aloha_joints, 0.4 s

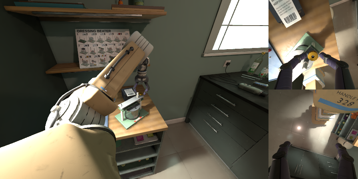R joints 170 19 -118 104 -84 71 68, 256 -202 425, 0 0 -100, 0 100 0, 126, tips 0 -74 146, 0 74 147. L joints 121 21 122 64 61 44 -31, 400 581 171, 0 0 -100, 84 -54 0, 36, tips 0 26 146, 0 -26 147. Torso joints 534. Base. Head 61 31. Camera 63 80 567, 42 75 -52, 87 -49 0
[2.117, 0.374, 2.132, 1.114, 1.067, 0.770, -0.549, 0.28, 0.000, 0.026, 0.146, 0.000, -0.026, 0.147, 2.963, 0.331, -2.063, 1.807, -1.469, 1.243, 1.188, 1.00, 0.000, -0.074, 0.146, 0.000, 0.074, 0.147, 0.534, 0.000, 0.000, 0.000, 1.060, 0.543]

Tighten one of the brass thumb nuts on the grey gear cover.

[2.116, 0.376, 2.126, 1.117, 1.073, 0.762, -0.564, 0.20, 0.000, 0.021, 0.146, 0.000, -0.020, 0.147, 2.963, 0.332, -2.063, 1.808, -1.469, 1.243, 1.188, 1.00, 0.000, -0.074, 0.146, 0.000, 0.074, 0.147, 0.534, 0.000, 0.000, 0.000, 1.060, 0.540]
